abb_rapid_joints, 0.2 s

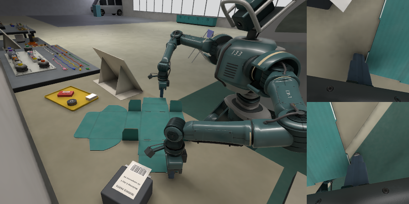R joints 100 53 -124 117 -97 66 -108, 386 -242 11, 0 -4 -100, -13 -99 4, 0. L joints 81 62 -98 91 -97 76 -157, 470 373 13, -1 4 -100, -13 -99 -4, 0. Torso joints 354. Base. Camera 610 747 554, -14 -85 -51, -99 15 3
T_ROB_R: MoveAbsJ [99.9,52.9,-124.0,116.6,-97.5,66.1,-108.5], vmax, fine, tool0;
T_ROB_R: g_MoveTo 0.0;
T_ROB_L: MoveAbsJ [81.4,61.7,-97.9,91.1,-96.5,76.4,-156.6], vmax, fine, tool0;
T_ROB_L: g_MoveTo 0.0;
Set_torso [354.1];
Set_base [0.0,0.0,0.0];

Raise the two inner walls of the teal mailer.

T_ROB_R: MoveAbsJ [99.2,51.6,-123.7,116.1,-97.6,65.8,-107.5], vmax, fine, tool0;
T_ROB_L: MoveAbsJ [80.9,61.2,-98.0,91.5,-96.9,75.9,-155.7], vmax, fine, tool0;
